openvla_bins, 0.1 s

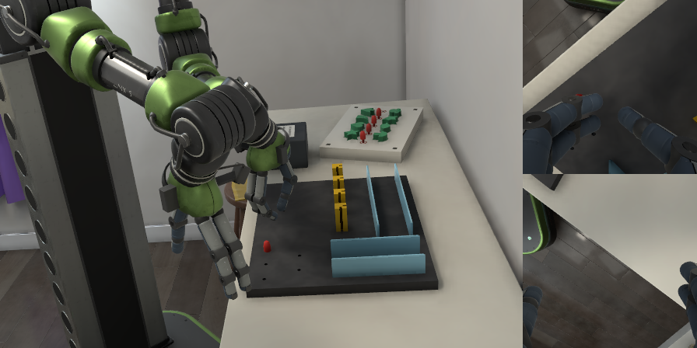R -77 123 893, 10 90 43, 63 27 -73, 126, tips 0 -75 146, 12 74 147, -12 74 147. L 25 62 1204, 11 90 43, 72 -37 59, 15, tips 0 16 145, 12 -15 147, -12 -16 146. Base. Camera 656, -11 -90 -42

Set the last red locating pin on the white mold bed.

128 128 128 128 128 128 255 128 128 128 128 128 128 128 128 128 127 136 127 128 130 128 30 128 128 128 128 128 128 128 128 128 128 128 128
